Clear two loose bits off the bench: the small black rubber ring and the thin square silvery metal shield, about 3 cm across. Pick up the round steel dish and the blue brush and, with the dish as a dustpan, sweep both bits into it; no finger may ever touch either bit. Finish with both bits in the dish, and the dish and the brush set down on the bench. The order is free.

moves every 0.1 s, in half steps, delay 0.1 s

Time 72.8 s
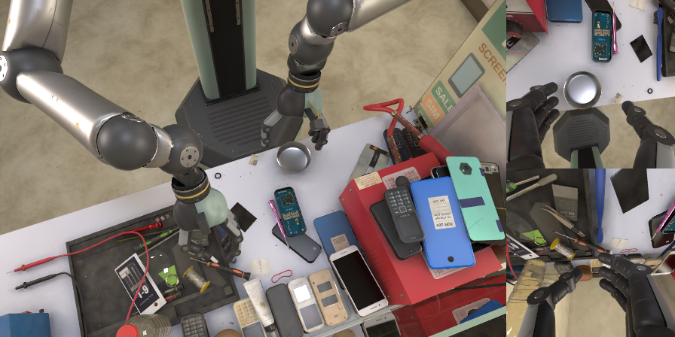C568 R481670277518585450594500534024t500478645i523520647m500520647r477520647e403623345 L521675338495594468402489484097t500558645i523443646m500443646r477443646e593589383

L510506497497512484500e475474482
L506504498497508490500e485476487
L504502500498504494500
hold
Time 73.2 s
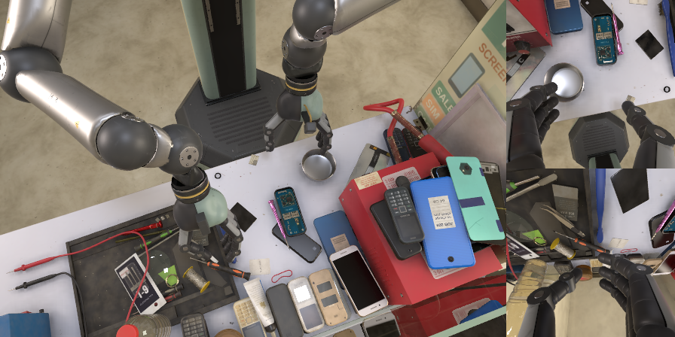C568 R481670277518585450594500534024t500478645i523520647m500520647r477520647e403623345 L523677337503594466400500493097t500558645i523443646m500443646r477443646e587582379

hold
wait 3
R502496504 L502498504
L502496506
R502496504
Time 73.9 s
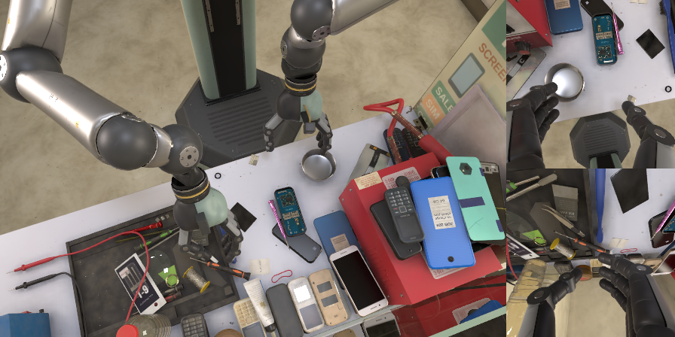C568 R481670277518585450594500534024t500478645i523520647m500520647r477520647e403623345 L523677337503594466400500493097t500558645i523443646m500443646r477443646e587582379

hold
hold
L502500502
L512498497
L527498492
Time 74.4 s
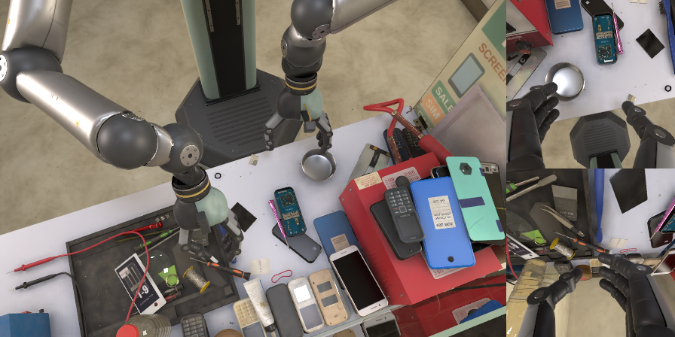C568 R481670277518585450594500534024t500478645i523520647m500520647r477520647e403623345 L523676337503594466400500493097t500558645i523443646m500443646r477443646e587582379

L545496488
L557496485
L551496486
L535498491
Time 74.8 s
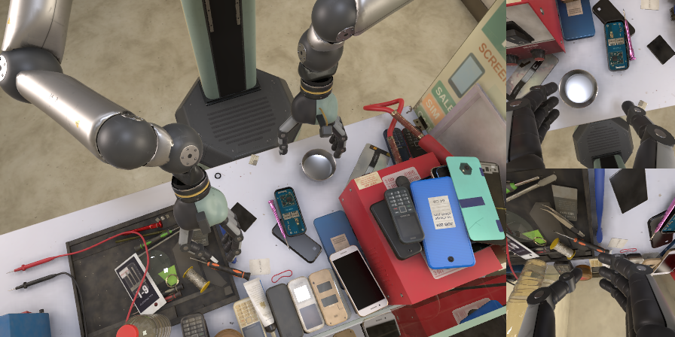C568 R481670277518585450594500534024t500478645i523520647m500520647r477520647e403623345 L532676334503594466400500493097t500558645i523443646m500443646r477443646e593581383

L516498495
hold
hold
hold
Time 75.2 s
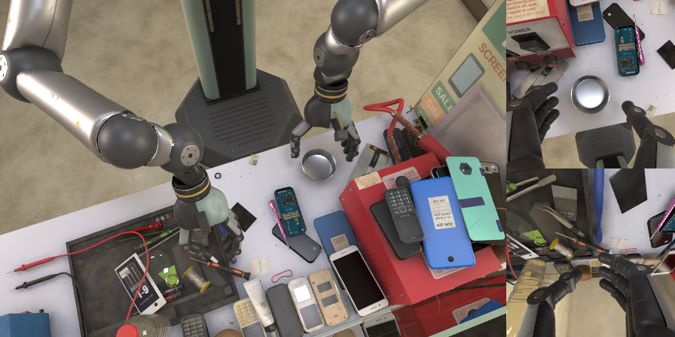C568 R481670277518585450594500534024t500478645i523520647m500520647r477520647e403623345 L536676333503594466400500493097t500558645i523443646m500443646r477443646e597581386

R500506500 L502508496
R502516496 L503518492
R505532492 L502526494
R507542489 L502530496
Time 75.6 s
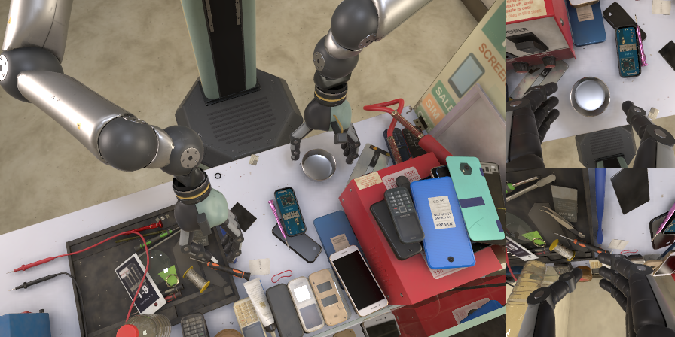C568 R481672277518585450594500534024t500478645i523520647m500520647r477520647e403624346 L537678331503594466400500493097t500558645i523443646m500443646r477443646e596582385

R507544489 L502530498
R507538493500500500500 L502528500
R504526496 L500524502
R502518500 L502520500
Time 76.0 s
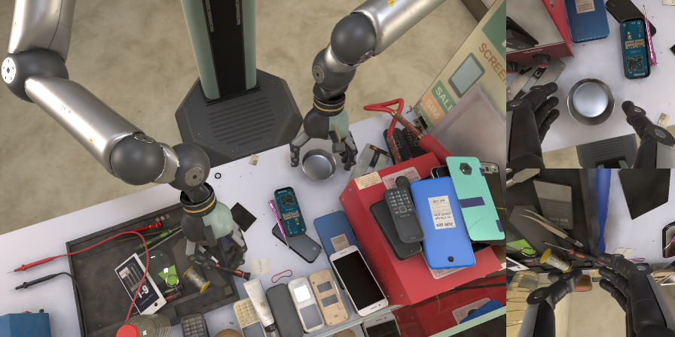C568 R483682274518585451594500534024t500478645i523520647m500520647r477520647e404627347 L537685331503594466400500493097t500558645i523443646m500443646r477443646e595587385

R500512500
R500510500 L500502502
R500506502
hold
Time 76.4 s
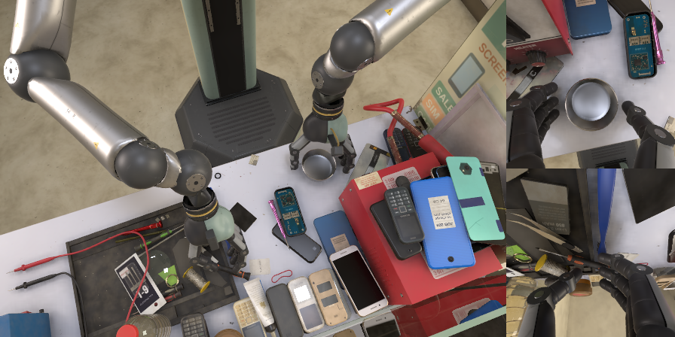C568 R483684273518585450594500534024t500478645i523519646m500520647r477520647e404627348 L537688330503594466400500493097t500558645i523443646m500443646r477443646e595588385

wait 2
Ri500502501
hold
L498498500
hold
Ri500503501
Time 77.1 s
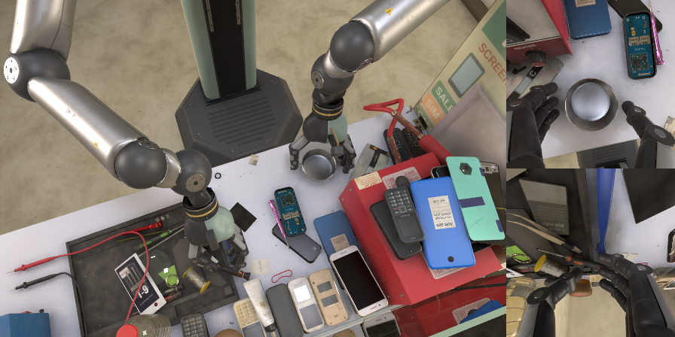C568 R483684273519585450594499534024t500478645i523519646m500520647r477520647e403627348 L537688330503594466400500493097t500558645i523443646m500443646r477443646e595588385

hold
R498506506 Lt500497500i500502500m500503500r500503500
R495504518i500503502 Lt500493500i500506500m500506500r500506500
R489504533 Lt500490500i500509500m500509500r500509500
R482504551 Lt500490500i500511500m500511500r500511500
R477504564 Li500512500m500511500r500511500
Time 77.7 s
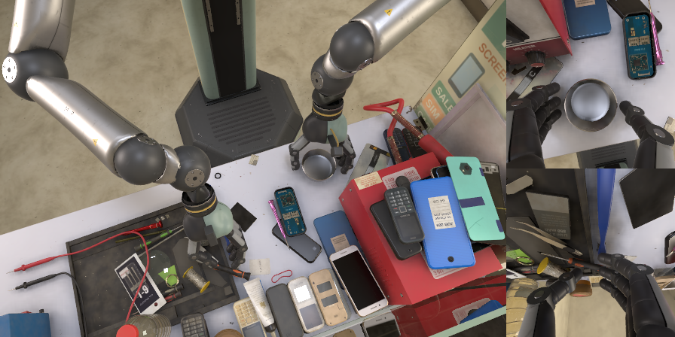C568 R482684276519585450594499534024t500478645i523520646m500520647r477520647e402628349 L537688330503594466400500493087t500553645i523448646m500448646r477448646e595588385

R476504570 Lt500495499i500506500m500506500r500506500
R474506570 Lt500495499i500505500m500505500r500505500
R476506568 Lt500504500i500501500m500501500r500501500
R477506566 Lt500501500i500502500m500504500r500502500
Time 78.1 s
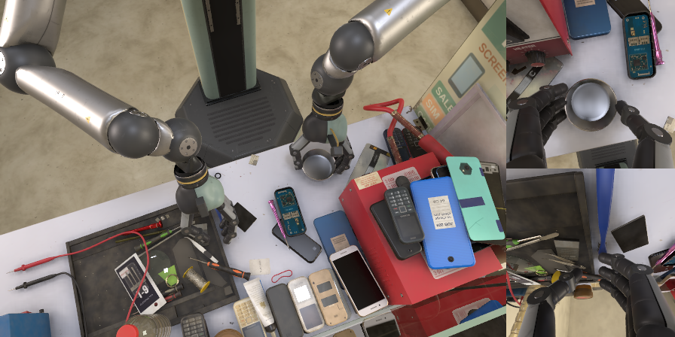C568 R478684290519585450594499534024t500478645i523521647m500520647r477520647e394629354 L537688330503594466400500493073t500547645i523458646m500456646r477458646e595588385

R482506555 Lt500496500i500504500m500505500r500503500
R485504541 L500498502t500493500m500506500r500504500
R490494525 L500488502t500491500i500507500m500508500r500507500
R494484520502498502500 L500476506t500490500i500506500m500510500r500507500
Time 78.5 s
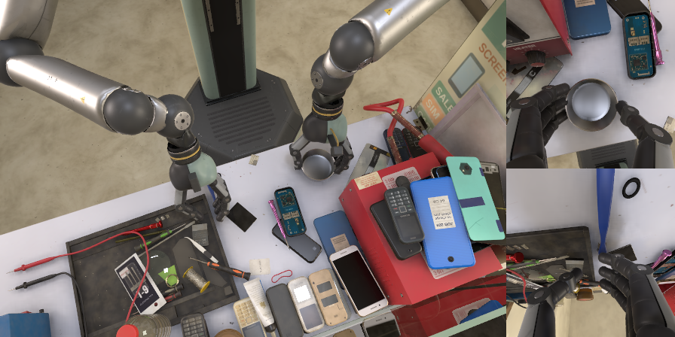C568 R474684301518585450594499534024t500478645i523520647m500520647r477520647e388629358 L537688330503594466400500493072t500547645i523461646m500457646r477461646e595588385

R497482534508500503500i500501500e510480475 L493470513500498500500i500506500m500511500
R495490558516500505500i500499499e513458457 L486472527500494500500t500490499m500511499
R490500571521500510500i500498499e509428441 L473484542500486500500i500502500m500511499
R486508579525500510500e507410438 L461496555500480500500
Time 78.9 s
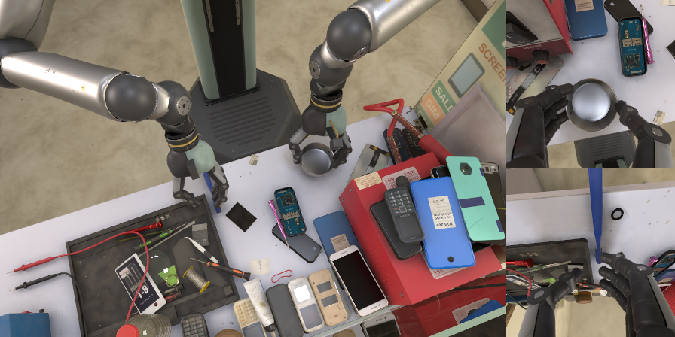C568 R472682310516589457594499534024t500478645i523521647m500520647r477520647e389621351 L535682334504594466401500489071t500546645i523466646m500458647r477464647e594585384

R483510581527500510500e510412445 L453500562500478500500e454498468
R483510583527500510500e516426455 L453500566500478500500e439478457
R482510575525500510500e515448469 L455502565500478500500e427464454
R483510567521500508500e510464481 L455504565500478500500e417462455
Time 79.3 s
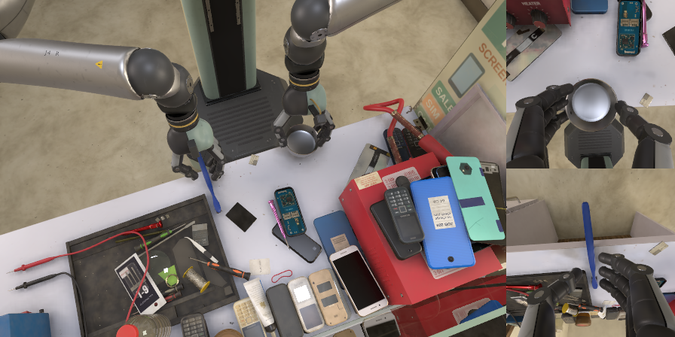C568 R469684325510595471594500534024t500478645i523520647m500520647r477520647e390608343 L526682345508594467403500475071t500546645i523466646m500458647r477463647e586584378

R486510553518500505500e507472487 L455504561500478500500e407464458
R489508539512500503500e505478490 L456510553502478500500e405466464
R494504522506500502500e502488494 L459524533502486500500e416484475
R499498508 L463536513500494500500e439514483
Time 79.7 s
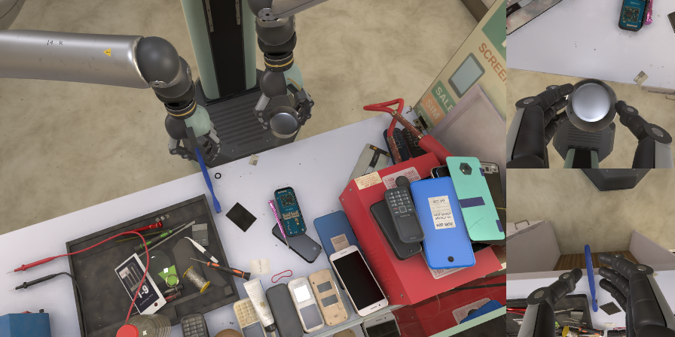C568 R466686337506598483594500534024t500478645i523520647m500520647r477520647e391601340 L516683358514594469408500460071t500546645i523466646m500458647r477463647e566576369

L464544501e455534490
L464544495
L472536496
L480524498
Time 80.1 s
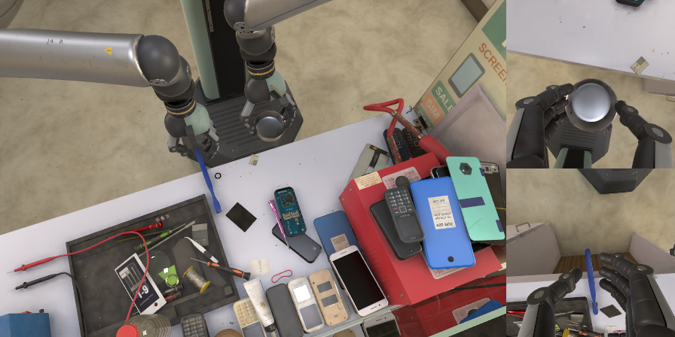C568 R465686338506599484594500534024t500478645i523520647m500520647r477520647e392600339 L508692358515594469410501457071t500546645i523466646m500458647r477463647e554581367

L490510501
L498502502
hold
hold
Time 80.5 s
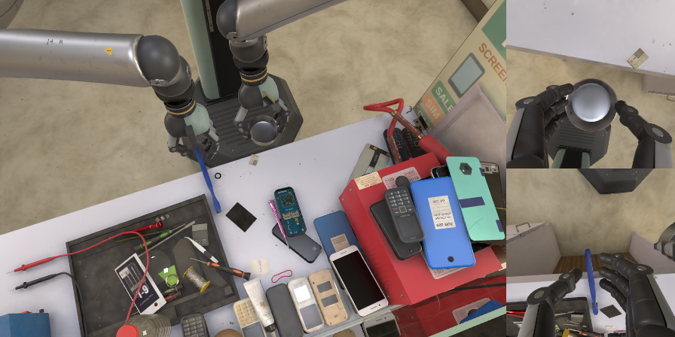C568 R465686338506599484594500534024t500478645i523520647m500520647r477520647e392600339 L505696358515594469409500458071t500546645i523466646m500458647r477463647e551584366

hold
hold
hold
L502498504
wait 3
R500506500500498500500
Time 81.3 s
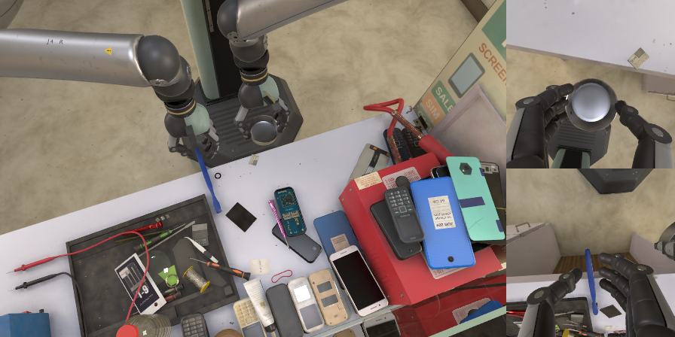C568 R465686338506599484594500534024t500478645i523520647m500520647r477520647e392600339 L506696358515594469409500458071t500546645i523466646m500458647r477463647e551584366

R500514498500496500500e498496500
R500522496500496500500e500494498
R500522494500496500500e502496498
R500520498e504496498
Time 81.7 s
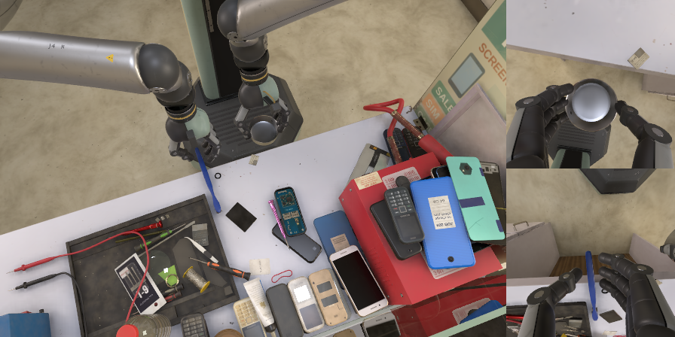C568 R465691337506599485593500537024t500478645i523520647m500520647r477520647e392600339 L506696358515594469409500458071t500546645i523466646m500458647r477463647e551584366

R502514500e502498498 L502498502
R502508504e502502500
R502502504
hold
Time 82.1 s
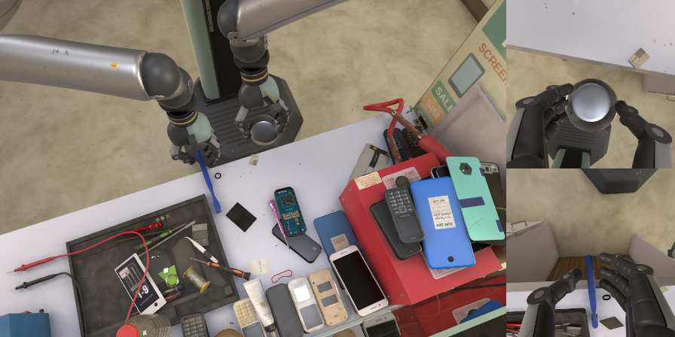C568 R465693336506599485593500537024t500478645i523520647m500520647r477520647e392600339 L506696358515594469409500458071t500546645i523466646m500458647r477463647e552584366

hold
R500502502t500504500i500496500m500496500r500496500
R500504502t500505500i500494500m500494500r500494500
R500504502t500505500
Rt500505500i500494500m500494500r500494500
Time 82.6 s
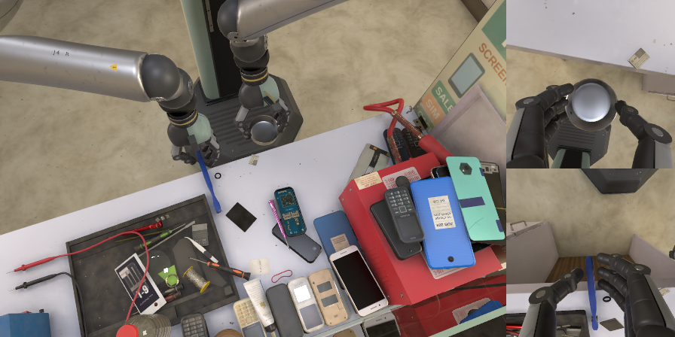C568 R465694336506599485593500537017t500481645i523516647m500516647r477516647e392600339 L506696358515594469409500458071t500546645i523466646m500458647r477463647e552584366

Rt500505500i500494500m500494500r500494500
Rt500505500i500494500m500494500r500494500
Rt500505500i500494500m500494500r500494500
R502496502t500501500i500494500m500494500r500494500
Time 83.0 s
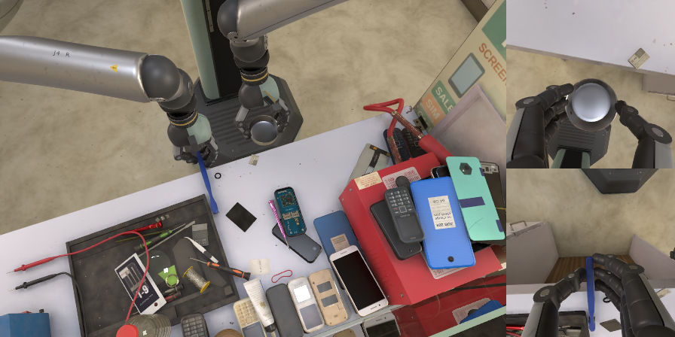C568 R465694336506599485593500537006t500486645i523510647m500510647r477510647e392600339 L506696358515594469409500458071t500546645i523466646m500458647r477463647e552584366

R502486502t500502499i500499499m500498499r500498499e504486494
R502476502t500507497i500498498m500497498r500497498e505474490
R500470500500496502500t500512495i500495497m500495497r500494497e503466488
R496470498500492502500t500511496m500495498
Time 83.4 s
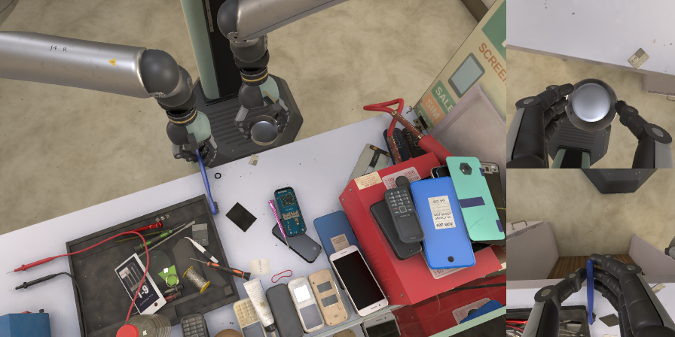C568 R465691336506599485593500537000t500489644i523507646m500506646r477507646e392597338 L506696358515594469409500458071t500546645i523466646m500458647r477463647e552584366

R493474489498482504500
R487484487495470508500
R485490485495466508500
R485492485495468508500i500499500r500499500
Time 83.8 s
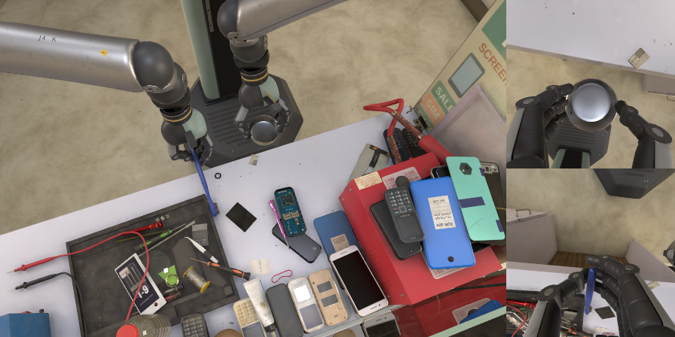C568 R463687334505599484585504553000t500493643i523503644m500507646r477503645e391593338 L506696358515594469409500458071t500546645i523466646m500458647r477463647e551584367

R493494491498480504500 Le520522504
R498496498m500494498 Le531544509
Le533554513
Rr500499500 L502498500e531554515
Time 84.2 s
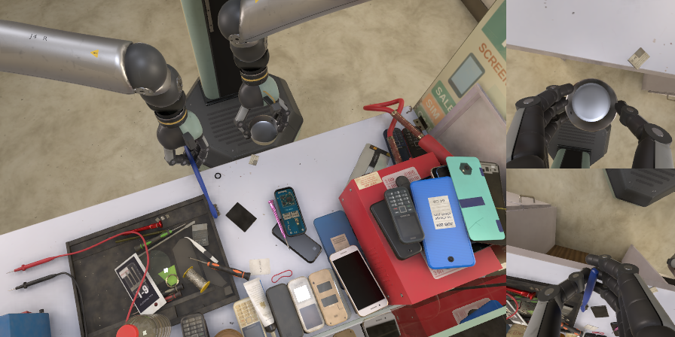C568 R461686332505598483578506562000t500494643i523502644m500507647r477502645e389592339 L506696358515594469409500458071t500546645i523466646m500458647r477463647e555589367

R498498498498494502500 L496500498e515542511
R491496491496480506500 L482502495e486510499
R485492485495470508500i500499500 L469502491e466496493
R481490482495466508500 L453504484e456506494
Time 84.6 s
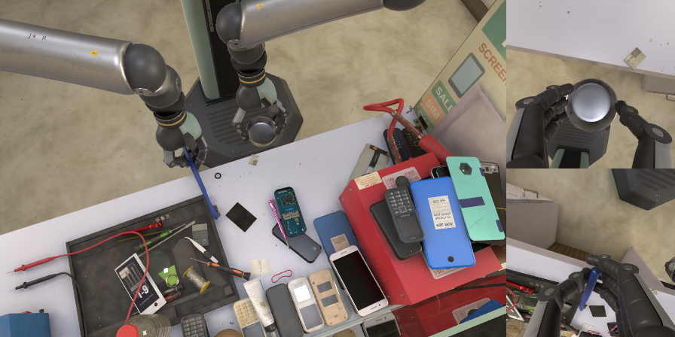C568 R460685330504598482571510569000t500494643i523502644m500507647r477502645e388591339 L503696357515594469409500458071t500546645i523466646m500458647r477463647e557596369

R483490483495464508500 L445506482
R485492483495464508500 L443506481
R485492483495466508500 L443504479
R485492483495466508500 L443504479
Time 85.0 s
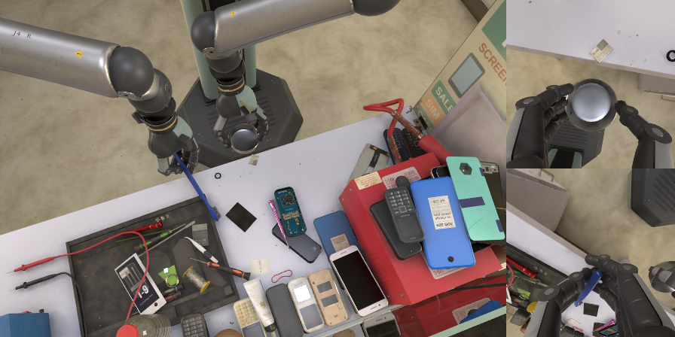C568 R456684325504598480547516587000t500494643i523501644m500507647r477501645e384589341 L490698352515594469409501458071t500546645i523466646m500458647r477463647e543598368

R485490483493466507500 L443506481
R485490483493466507500 L441506481
R483492483495466508500e483488509 L443504479
R483494483495466508500e485488509 L450504478
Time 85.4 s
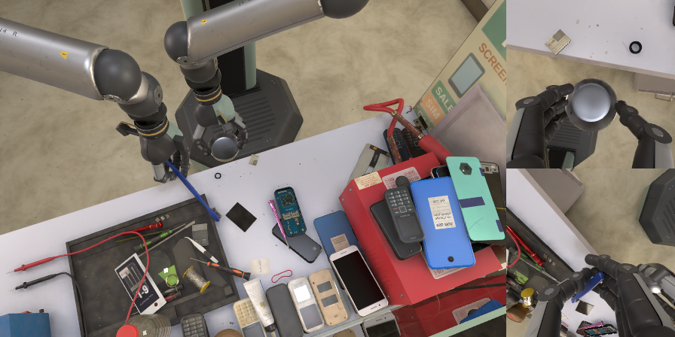C568 R452682321504597478522521595000t500494643i523501644m500507647r477501645e381587343 L477700347515594469409501458071t500546645i523466646m500458647r477463647e531600369

R485496483495466508500e485492509 L464504477e469516510
R485500483495466508500 L486502475
R487506483495466508500 L502500476
R485512485495466508500 L508498479
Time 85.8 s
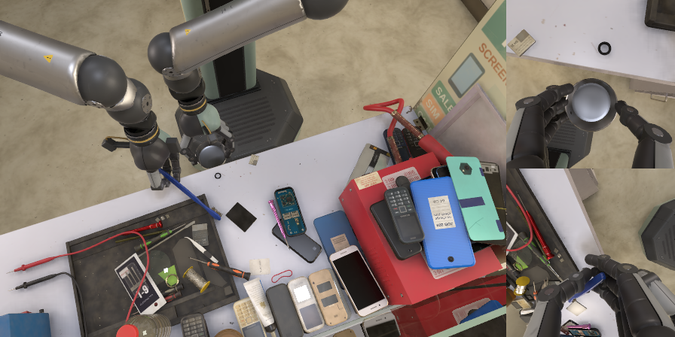C568 R449682317505597476499524597000t500494643i523501644m500507647r477501645e378586344 L472701342515594469409501458071t500546645i523466646m500458647r477463647e527602370

R485512487496470506500 L507496485
R489508489496478504500 L505496492
R494504496498486504500
hold
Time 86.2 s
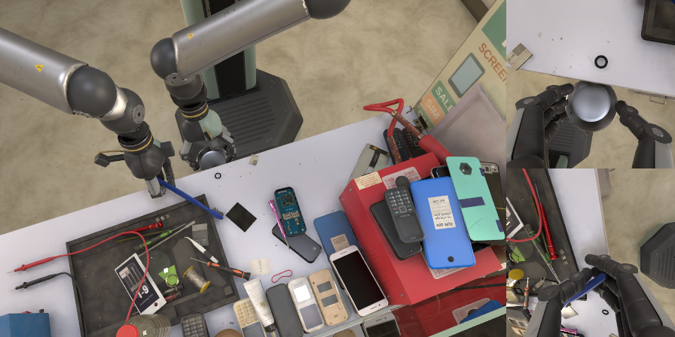C568 R446685314506597475479526594000t500494643i523501644m500507647r477501645e376586347 L473701339515594469409500458071t500546645i523466646m500458647r477463647e527601370

R502498502
hold
hold
hold
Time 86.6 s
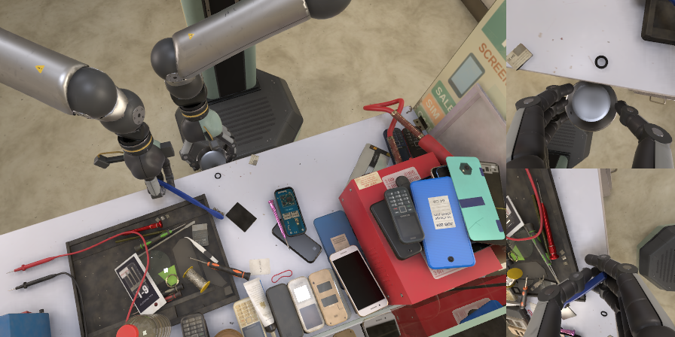C568 R446685314506597475477526594000t500494643i523501644m500507647r477501645e376586347 L473701339515594469409500458071t500546645i523466646m500458647r477463647e528601370

Rt500500501i500503501m500497499r500502500
Rt500499501r500503501 L501498508
Rm500498499 L502498520
Rm500497499 L511498533
L528496546
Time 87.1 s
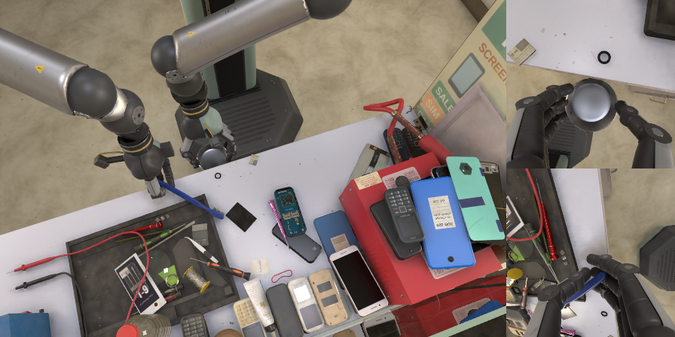C568 R446685314506597475477526594000t500492644i523504645m500507647r477504646e376586347 L474701341515594469409500458071t500546645i523466646m500458647r477463647e528601370

L552494548e547490492
L579492542e563470487
L597492540e569450485
R504498506498504500500 L601492538e577452490
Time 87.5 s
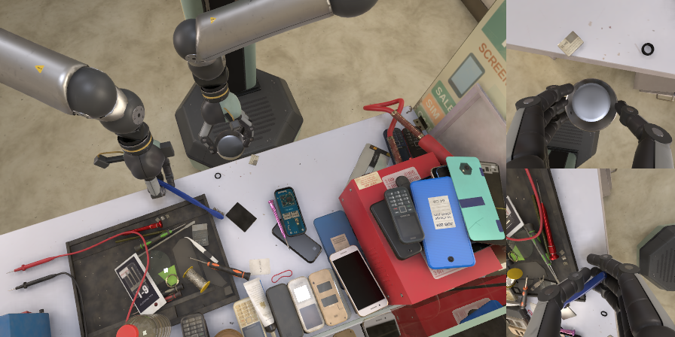C568 R446685314506597475477526594000t500492644i523504645m500507647r477504646e376586347 L487700351515594469409500458071t500546645i523466646m500458647r477463647e538598368

R505498512496508502500 L603490538e584466499
R510498521494514502500 L603490538
R514498527494520504500 L603490538
R519500534492526505500 L601492536
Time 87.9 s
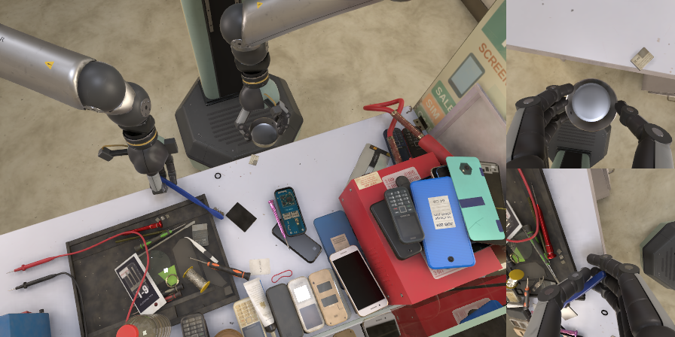C568 R448685317502596471487529595000t500492644i523504645m500507647r477504646e379587344 L512698360515594469409500458071t500546645i523466646m500458647r477463647e561590369

R523500536489528507500 L596490534
R527500536489530509500t500502499m500497499r500499500e594508449 L592492533
R531500537487532509500t500506497i500498500m500495498r500498499e621488441 L578492528e583496537
R533502535487532511500t500508496i500497499m500494497r500497498e653460438 L553494520
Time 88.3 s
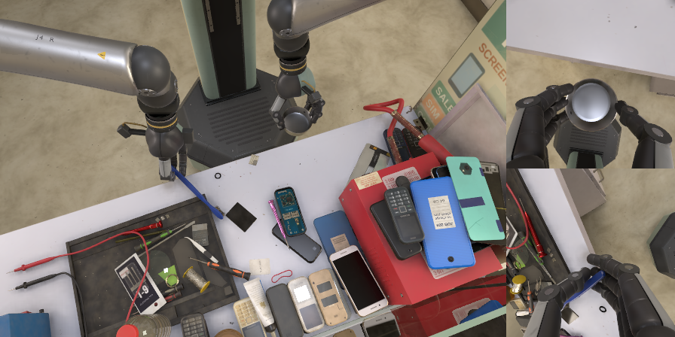C568 R452685323491593465503535594000t500492644i523504645m500507647r477504646e391589337 L529696366515594469409500458071t500546645i523466646m500458647r477463647e576587373

R530504532487530511500t500507497m500494498r500497499e677444450 L529496514
R526506530485530511500e681446472 L511498507
R522508528483528511500e675464494 Le504496502
R522512526479526508500e664484509
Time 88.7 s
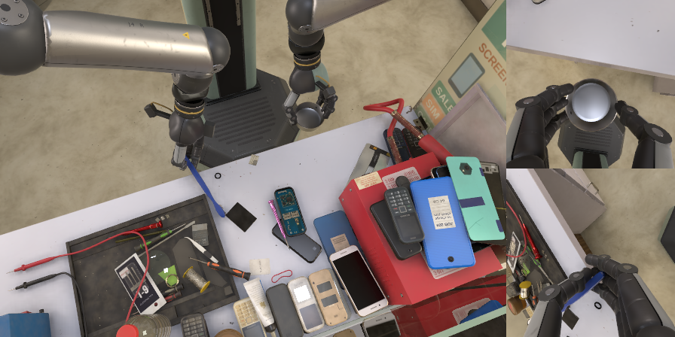C568 R458686330476587458520547586000t500494643i523501644m500507647r477501645e426580327 L535695368514594469409500458071t500546645i523466646m500458647r477463647e584587378

R514520525479522506500m500493497e641502521
R510518521480516502500e616506527
R505518518482510501500e592514531
R500516520486506501500i500499500e570518528
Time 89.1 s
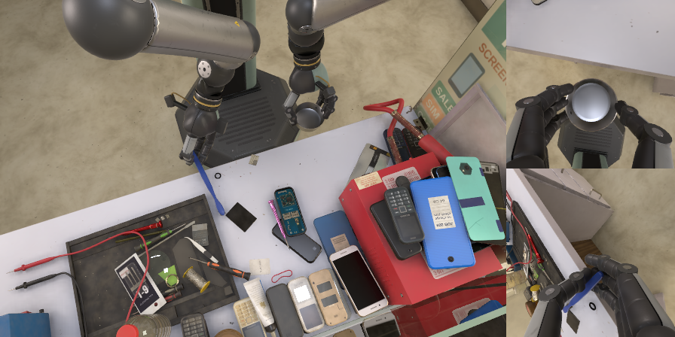C568 R461690334466579449529560574000t500494643i523501644m500507647r477501645e457578332 L535696368515594469409500458071t500546645i523466646m500458647r477463647e584587377

R498512520490504499500e554512524
R497508516494504498500e535504517
R497504512496502498500e521500510
hold
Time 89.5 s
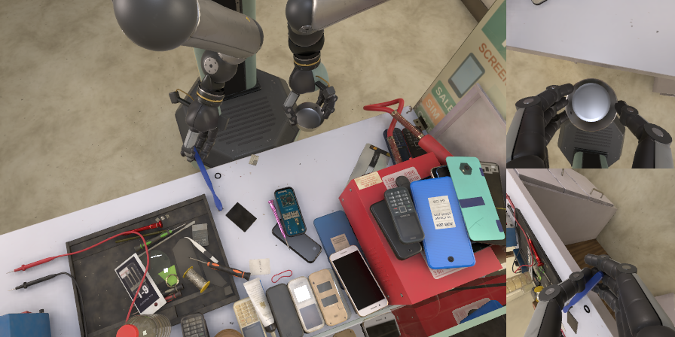C568 R461693337466575444532565569000t500494643i523500644m500507647r477501645e471581338 L535696368515594469409500458071t500546645i523466646m500458647r477463647e584587377

hold
hold
hold
hold
R498498502 L498498500
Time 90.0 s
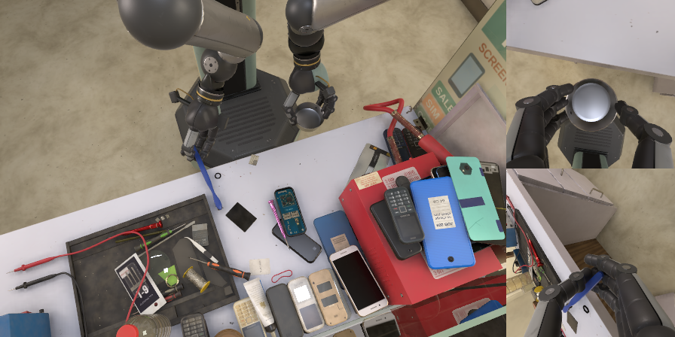C568 R461693337466575444532565569000t500494643i523500644m500507647r477501645e471581338 L535696368515594469409500458071t500546645i523466646m500458647r477463647e584587377

hold
Rt500504498i500501500m500494498
R498500502t500505498m500493498
Rt500506497i500499500
Ri500499500
R500502500r500499500
R500506500e510496505
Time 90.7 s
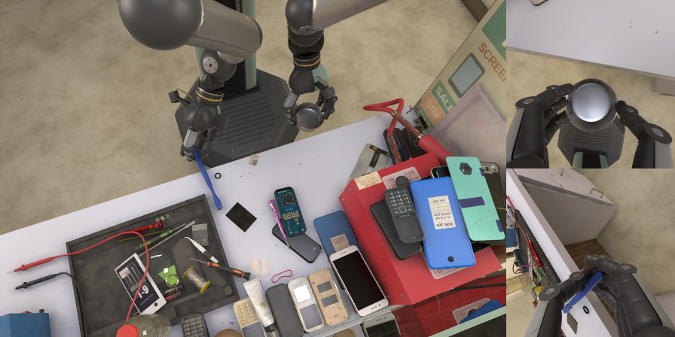C568 R461693337466575444532565569000t500494643i523500644m500507647r477501645e471581338 L535696368515594469409500458071t500546645i523466646m500458647r477463647e584587377

R500512500m500492497
R500514498
R500514500
R500510500
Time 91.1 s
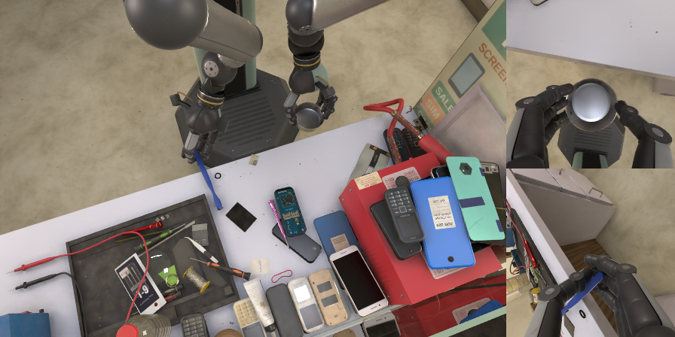C568 R461696337466575444532565569000t500494643i523500644m500507647r477500645e472582338 L535696368515594469409500458071t500546645i523466646m500458647r477463647e584587377

hold
R498502502
hold
Rt500501500i500503501m500495498r500502501
